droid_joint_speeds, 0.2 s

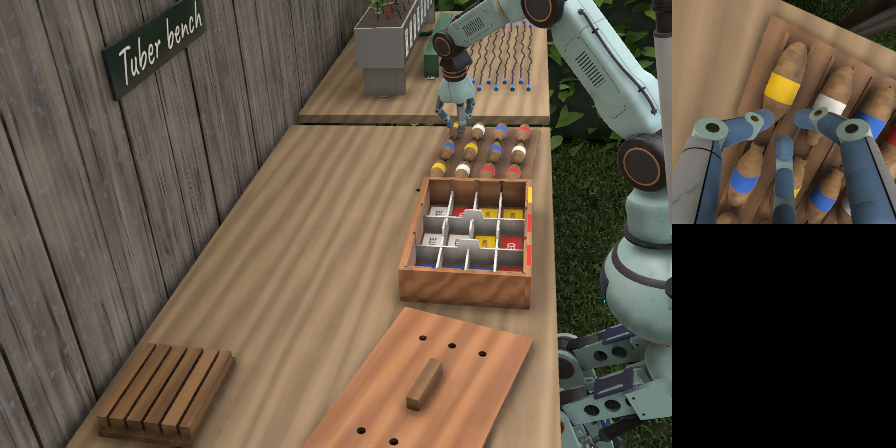R joints 32 28 85 -7 51 154, 460 -343 60, 1 -23 -97, -100 1 -2, 23, tips 0 -20 146, 17 10 146, -17 10 146. Torso joints 156. Base. Camera -30 1434 846, 38 -77 -50, -91 -40 -9

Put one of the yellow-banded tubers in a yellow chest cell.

[0.00, 0.00, 0.00, 0.00, 0.00, 0.00, 0.83, 0.000, -0.023, 0.000, 0.003, 0.005, 0.002, 0.006, -0.005, 0.000, 0.000, 0.000, 0.000, 0.00]
